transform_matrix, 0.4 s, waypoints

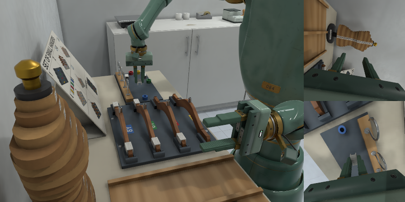R 332 -482 57, 1 0 -100, 87 -49 1, 17. L 540 78 189, 93 -36 0, 0 1 100, 52. Base. Camera 869 322 487, -53 -70 -49, -80 60 0
right matrix: 0.492 0.870 0.010 0.332 0.870 -0.492 0.000 -0.482 0.005 0.009 -1.000 0.057; gripper: 0.017
left matrix: 0.361 -0.001 0.932 0.540 0.932 0.005 -0.361 0.078 -0.004 1.000 0.002 0.189; gripper: 0.052
base: 0.000 0.000 0.000

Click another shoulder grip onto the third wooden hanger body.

right matrix: 0.403 0.915 0.006 0.351 0.915 -0.404 0.006 -0.372 0.008 0.003 -1.000 0.079; gripper: 0.009
left matrix: 0.362 0.000 0.932 0.540 0.932 0.005 -0.362 0.078 -0.005 1.000 0.002 0.189
